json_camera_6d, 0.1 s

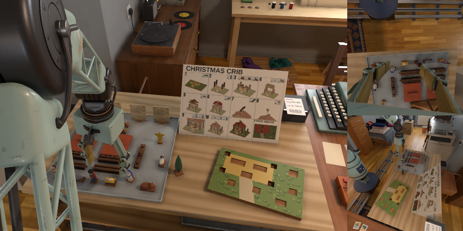R -227 166 947, -7 73 68, -94 -28 21, 113. Base. Camera 888, -2 -74 -67
{"arm": {"position": [-0.227, 0.166, 0.947], "rotation": [-0.343, 0.621, -0.705, -0.937, -0.279, 0.209], "gripper": 0.113}, "base": [0.000, 0.000, 0.000]}

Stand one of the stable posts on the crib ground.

{"arm": {"position": [-0.221, 0.160, 0.954], "rotation": [-0.483, 0.551, -0.680, -0.863, -0.433, 0.262], "gripper": 0.073}, "base": [0.000, 0.000, 0.000]}
